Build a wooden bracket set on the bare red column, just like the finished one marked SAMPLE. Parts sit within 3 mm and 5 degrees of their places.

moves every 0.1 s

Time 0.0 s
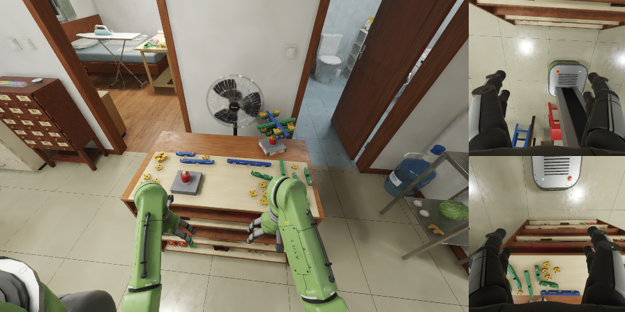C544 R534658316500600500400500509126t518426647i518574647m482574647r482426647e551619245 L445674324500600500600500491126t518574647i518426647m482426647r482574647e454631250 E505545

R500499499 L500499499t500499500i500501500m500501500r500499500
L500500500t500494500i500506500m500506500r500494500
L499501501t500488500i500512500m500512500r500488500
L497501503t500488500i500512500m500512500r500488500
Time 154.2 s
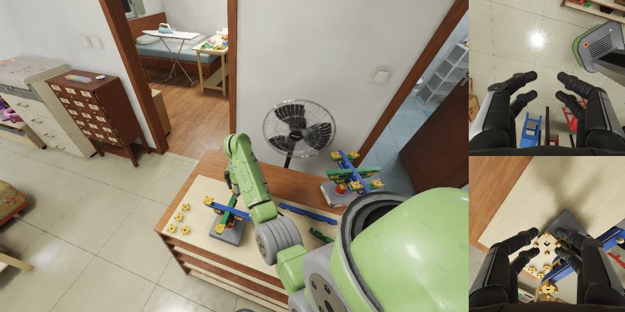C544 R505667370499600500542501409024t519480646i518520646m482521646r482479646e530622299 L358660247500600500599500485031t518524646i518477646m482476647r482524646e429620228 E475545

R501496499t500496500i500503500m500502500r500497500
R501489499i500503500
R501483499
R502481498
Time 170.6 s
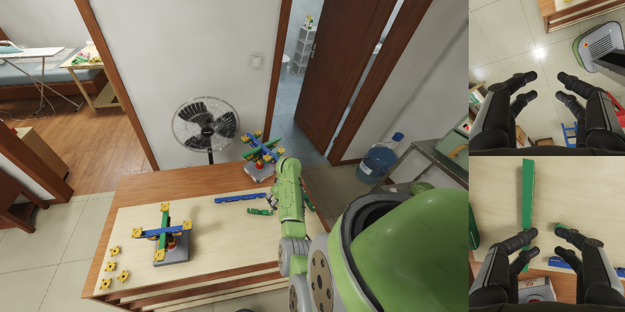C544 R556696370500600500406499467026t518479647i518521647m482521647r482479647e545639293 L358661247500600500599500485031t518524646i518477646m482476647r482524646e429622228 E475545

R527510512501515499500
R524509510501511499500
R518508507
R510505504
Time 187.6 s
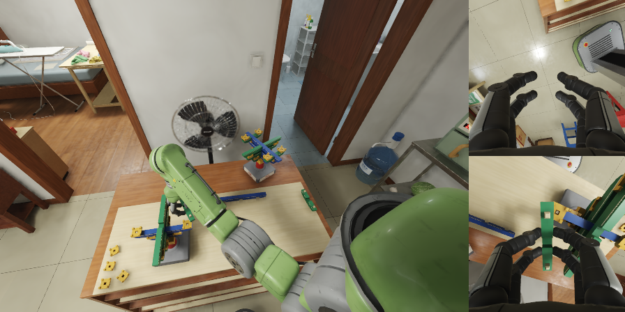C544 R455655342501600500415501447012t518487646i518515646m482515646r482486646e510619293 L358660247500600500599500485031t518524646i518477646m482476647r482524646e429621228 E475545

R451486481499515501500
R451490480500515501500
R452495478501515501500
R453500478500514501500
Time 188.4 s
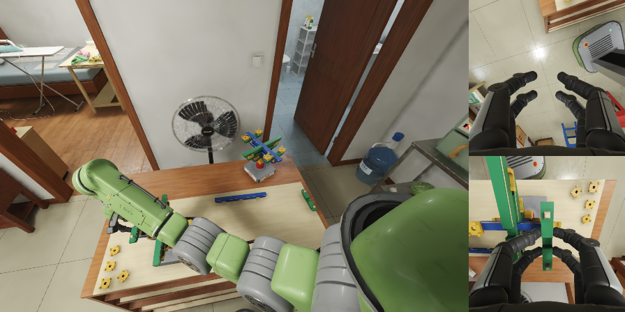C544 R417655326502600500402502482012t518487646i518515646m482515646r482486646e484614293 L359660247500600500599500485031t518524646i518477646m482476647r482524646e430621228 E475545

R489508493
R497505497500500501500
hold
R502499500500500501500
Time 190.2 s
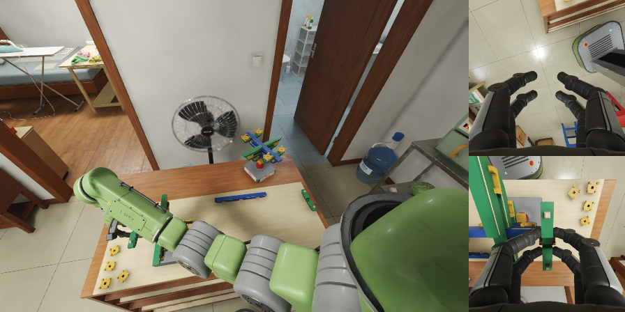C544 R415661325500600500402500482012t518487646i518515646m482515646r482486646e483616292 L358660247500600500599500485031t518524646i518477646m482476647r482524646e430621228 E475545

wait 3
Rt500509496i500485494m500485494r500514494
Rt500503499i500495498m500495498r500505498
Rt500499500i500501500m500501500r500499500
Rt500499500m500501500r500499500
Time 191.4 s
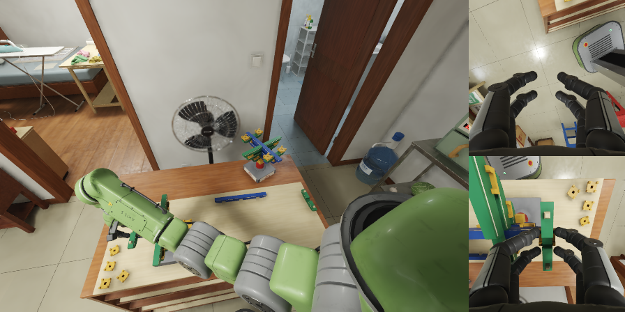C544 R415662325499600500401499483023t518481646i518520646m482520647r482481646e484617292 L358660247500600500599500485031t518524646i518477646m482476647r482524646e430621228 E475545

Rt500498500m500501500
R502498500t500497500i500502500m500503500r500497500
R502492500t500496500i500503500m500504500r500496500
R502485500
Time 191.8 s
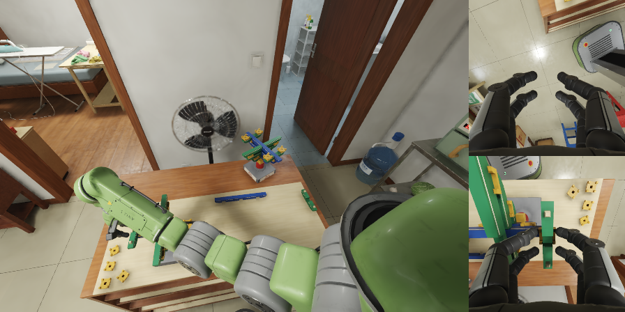C544 R415660325499600500401499483029t518477647i518523646m482523647r482478646e484617292 L358660247500600500599500485031t518524646i518477646m482476647r482524646e430621228 E475545

R504481500
R509482501
R522486506
R536492511t500503500i500498500m500497500r500502500
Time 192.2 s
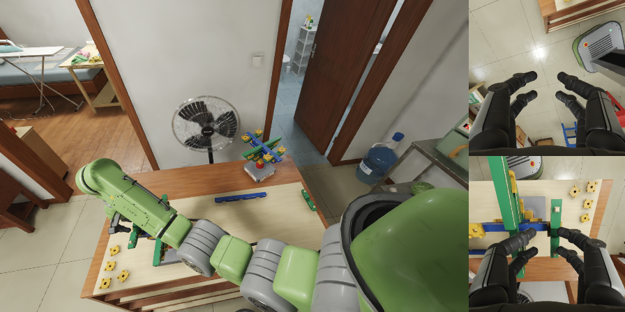C544 R419654326499600500401499483031t518476647i518524646m482524647r482476646e486616293 L359660247500600500599500485031t518524646i518477646m482476647r482524646e430621228 E475545

R547496514500500499500t500503499i500496499m500496499r500504499
R553497516t500507498i500490497m500489497r500510497
R555499517500499499500t500501500i500499500m500498500r500502500
R554501517t500505499i500494498m500493498r500506498
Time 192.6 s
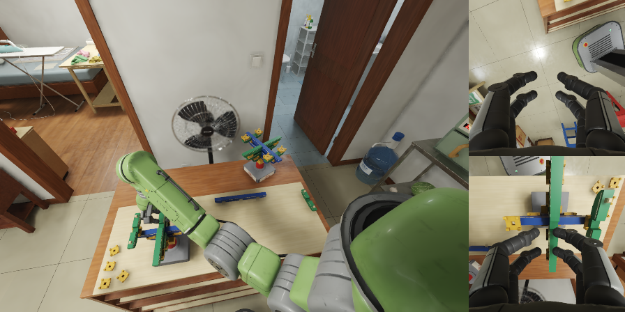C544 R443653334498600501402498482021t518481646i518518645m482517645r482482645e500619292 L358660247500600500599500485031t518524646i518477646m482476647r482524646e429621228 E475545

R553504517t500498502i500504502m500504502r500496502
R554506517t500498501
R553508517r500496502
R553510518
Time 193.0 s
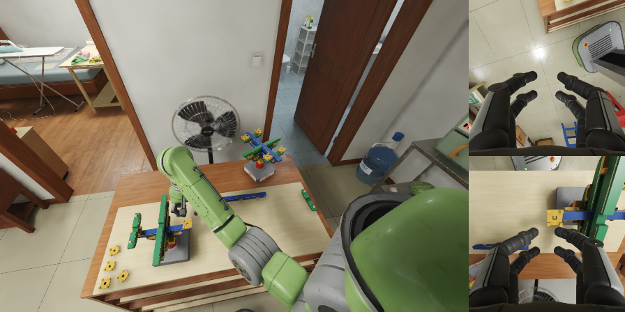C544 R462655340498600500402498482025t518480647i518520646m482520647r482480646e515621290 L358660247500600500599500485031t518524646i518477646m482476647r482524646e429621228 E475545

R553512518500499499500m500501500
R553514517
R552516517
R551518517
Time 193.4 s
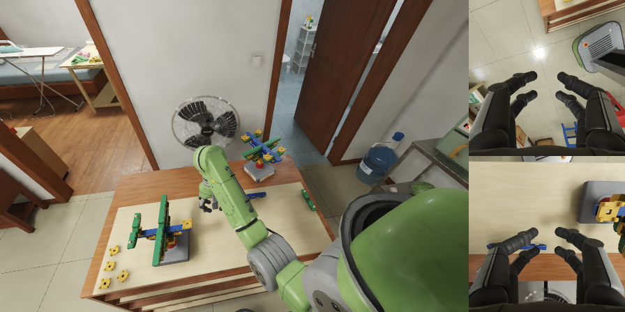C544 R487661349498600500402499481026t518479647i518521647m482521647r482479647e526626288 L358660247500600500599500485031t518524646i518477646m482476647r482524646e429621228 E475545

R551520517500499499500
R550520516
R549521516
R548522516
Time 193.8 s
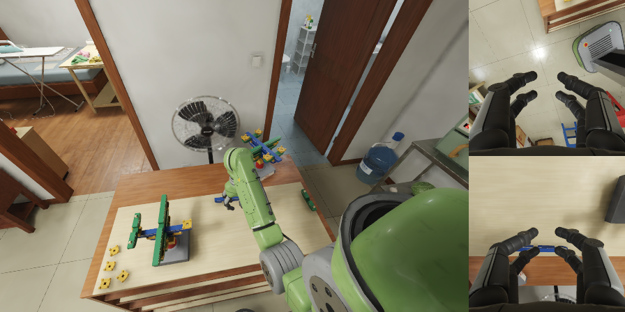C544 R508671356499600500402499480026t518479647i518521647m482521647r482479647e533631287 L358660247500600500599500485031t518524646i518477646m482476647r482524646e429621228 E475545

R548522515
R549521515500499499500
R550520515
R550519515
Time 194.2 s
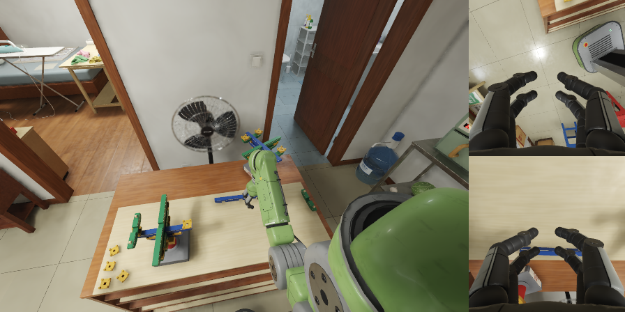C544 R529680362499600499402499479026t518479647i518521647m482521647r482479647e538634288 L358660247500600500599500485031t518524646i518477646m482476647r482524646e429621228 E475545

R550519515501500499500
R550518515
R550516515
R551515515501499499500
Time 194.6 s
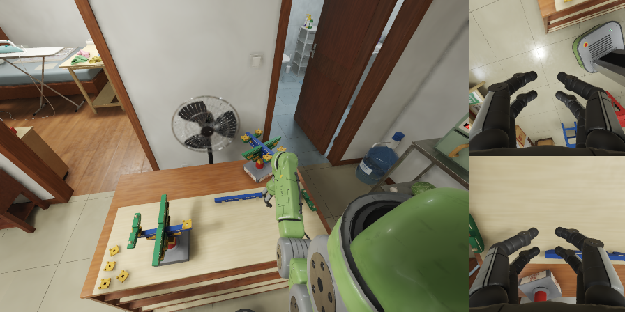C544 R551688369499600499402499479026t518479647i518521647m482521647r482479647e544636292 L358660247500600500599500485031t518524646i518477646m482476647r482524646e429621228 E475545

R551514515
R551513515
R551512515
R551511515
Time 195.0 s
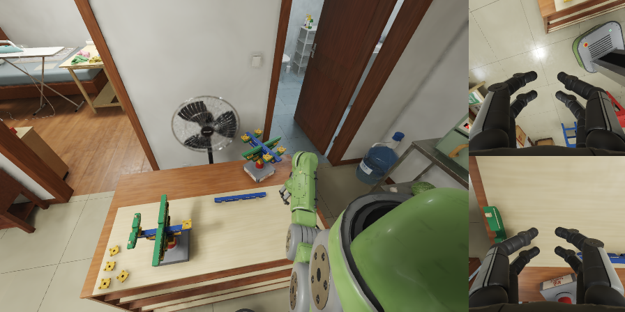C544 R573694375499600499402499478026t518479647i518521647m482521647r482479647e551634300 L358660247500600500599500485031t518524646i518477646m482476647r482524646e429621228 E475545

R552510515501499499500
R550509515
R543507513
R535505510
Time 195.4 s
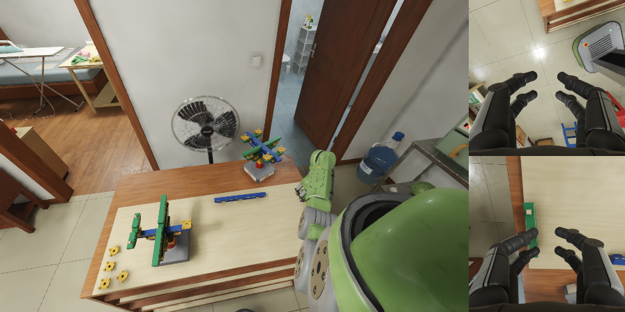C544 R593698381499600499403499477026t518479647i518521647m482521647r482479647e561629310 L358660247500600500599500485031t518524646i518477646m482476647r482524646e429621228 E475545

R525504507
R516502504
R508500501
R502499500
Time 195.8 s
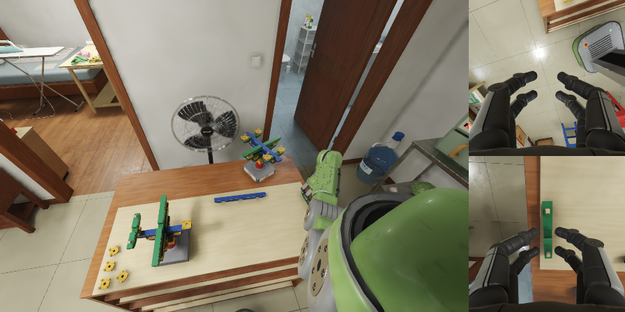C544 R599699383500600500403500477026t518479647i518521647m482521647r482479647e566626314 L358660247500600500599500485031t518524646i518477646m482476647r482524646e429621228 E475545

hold
hold
hold
hold
R498499499
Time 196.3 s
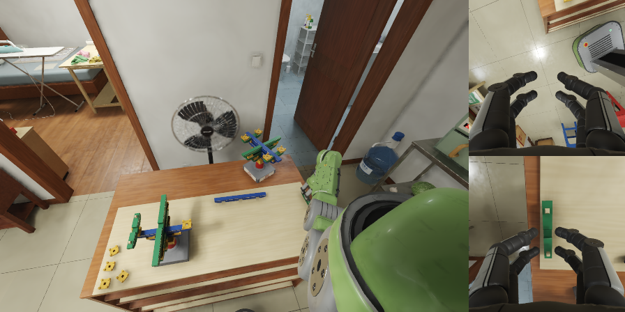C544 R599699383500600500403500477026t518479647i518521647m482521647r482479647e566626314 L358660247500600500599500485031t518524646i518477646m482476647r482524646e429621228 E475545

hold
hold
hold
R500505498
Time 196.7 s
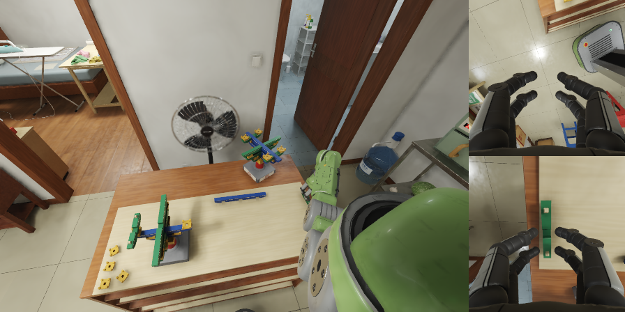C544 R598699383500600500403500477026t518479647i518521647m482521647r482479647e566626314 L358660247500600500599500485031t518524646i518477646m482476647r482524646e429621228 E475545

R500511498
R500515498
R500515498
R500512498
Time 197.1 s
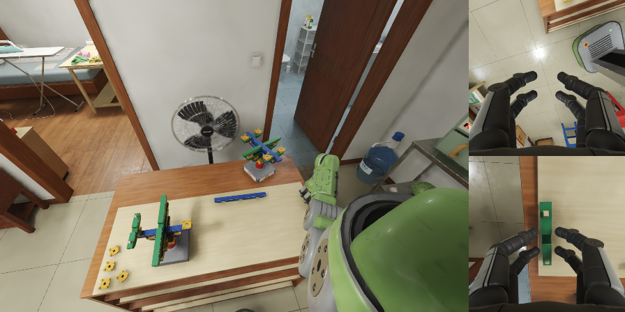C544 R598705383500600500403500477026t518479647i518521647m482521647r482479647e566626315 L358660247500600500599500485031t518524646i518477646m482476647r482524646e429621228 E475545

R500508499
hold
R500500499
hold
Rt500503500i500497500m500497500r500503500
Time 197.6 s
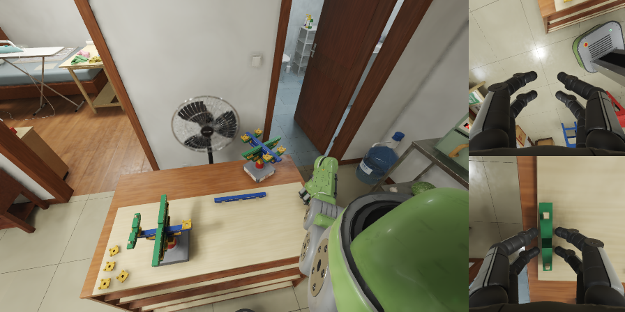C544 R598708383500600500403500477026t518479647i518521647m482521647r482479647e566626315 L358660247500600500599500485031t518524646i518477646m482476647r482524646e429621228 E475545

Rt500505500i500495500m500495500r500505500
Rt500505500m500495500r500505500
Rt500505500i500495500m500495500r500505500
Rt500505500i500495500m500495500r500505500
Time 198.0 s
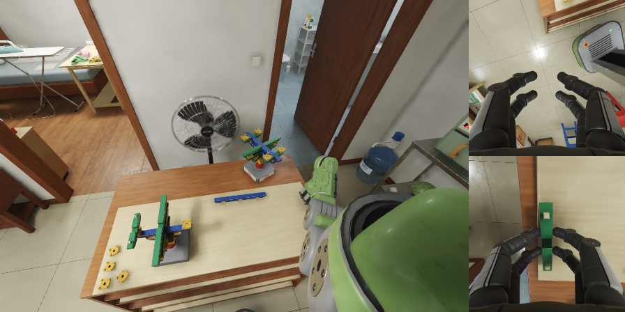C544 R598708383500600500403500477016t518484647i518516647m482516647r482484647e566626315 L358660247500600500599500485031t518524646i518477646m482476647r482524646e429621228 E475545

Rt500501500i500498500m500498500r500503500
Rt500505498i500492497m500492497r500508497
Rt500510495i500485493m500485493r500515493
Rt500514493i500480490m500479490r500521490
Ri500481491m500480491r500520491
Rr500519491
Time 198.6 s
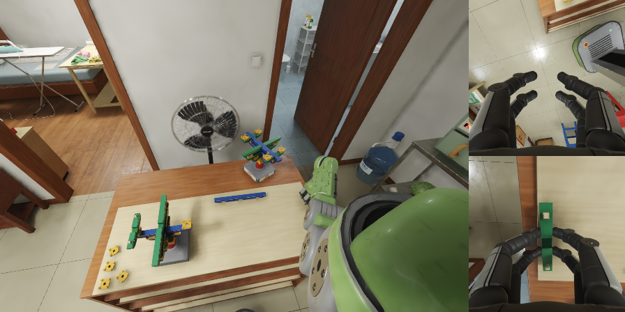C544 R598708383500600500403500477012t518486646i518514646m482514646r482486646e566626315 L358660247500600500599500485031t518524646i518477646m482476647r482524646e429621228 E475545

hold
hold
R500491499
R499484499
R497481498
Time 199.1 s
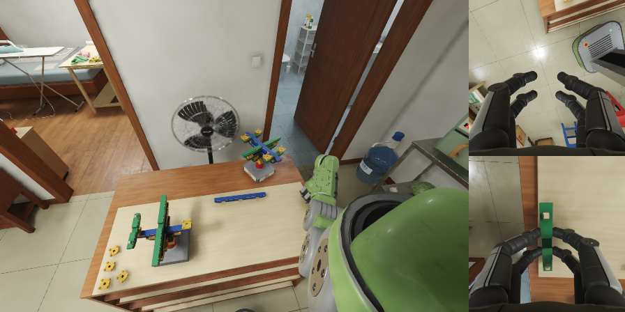C544 R598705383500600500403500477012t518486646i518514646m482514646r482486646e566627314 L358660247500600500599500485031t518524646i518477646m482476647r482524646e429621228 E475545

R492481496
R479483492
R465487487
R455488484
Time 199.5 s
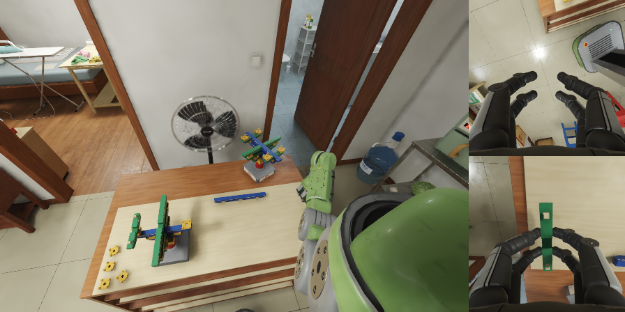C544 R592698380500600501403500478012t518486646i518514646m482514646r482486646e560630308 L358660247500600500599500485031t518524646i518477646m482476647r482524646e429621228 E475545

R450487482499501501500
R448487481
R447486482499501501500
R448485482
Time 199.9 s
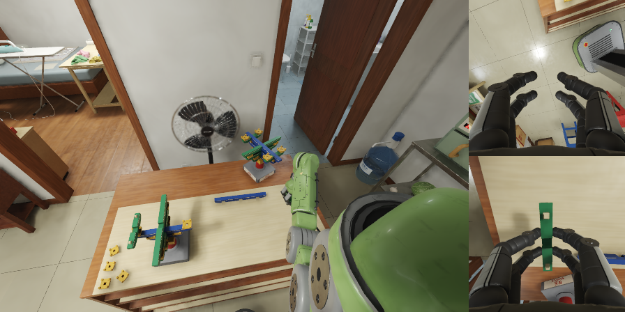C544 R568692373500600501402500479012t518486646i518514646m482514646r482486646e550635298 L358660247500600500599500485031t518524646i518477646m482476647r482524646e429621228 E475545

R449484482499501500500
R449482482
R449480482500501501500
R450480482
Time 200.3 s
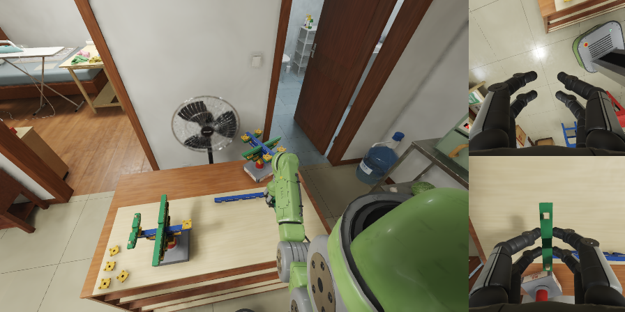C544 R546684365501600501402501480012t518486646i518514646m482514646r482486646e543637289 L358660247500600500599500485031t518524646i518477646m482476647r482524646e429621228 E475545

R451479483499501501500
R451477483
R451476482499501501500
R452477481
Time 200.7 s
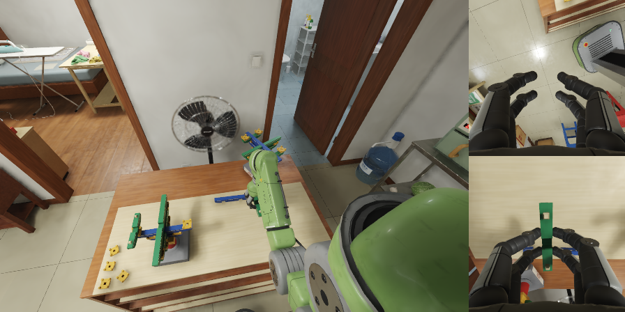C544 R525674358500600501402500481012t518486646i518514646m482514646r482486646e538634285 L358660247500600500599500485031t518524646i518477646m482476647r482524646e429621228 E475545

R452478481499501501500
R452478481
R451479480
R451481479499501501500
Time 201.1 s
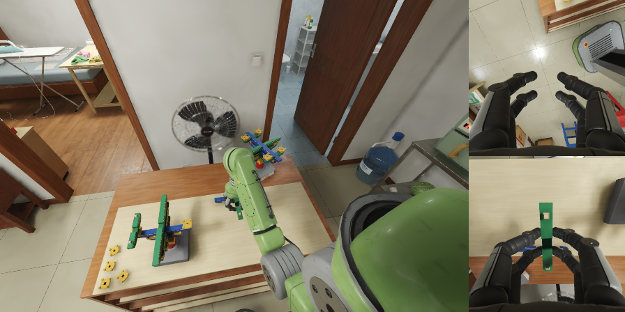C544 R504665350500600501402500482012t518486646i518514646m482514646r482486646e533630284 L358660247500600500599500485031t518524646i518477646m482476647r482524646e429621228 E475545

R451483479
R450485478
R450487478500501500500
R451490478
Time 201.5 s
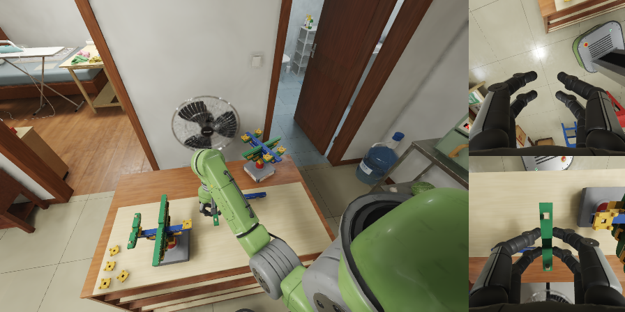C544 R482659342501600501401501484012t518486646i518514646m482514646r482486646e526624285 L358660247500600500599500485031t518524646i518477646m482476647r482524646e429621228 E475545

R452492478
R458495480
R465498483
R475501488499501502500
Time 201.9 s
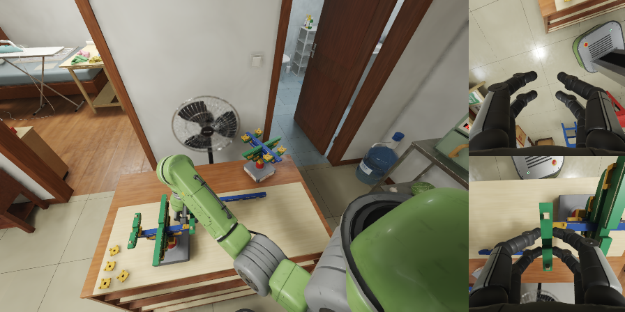C544 R463657333501600501401501484012t518486646i518514646m482514646r482486646e517622286 L358660247500600500599500485031t518524646i518477646m482476647r482524646e429621228 E475545

R485502493
R493501496500500501500
hold
hold
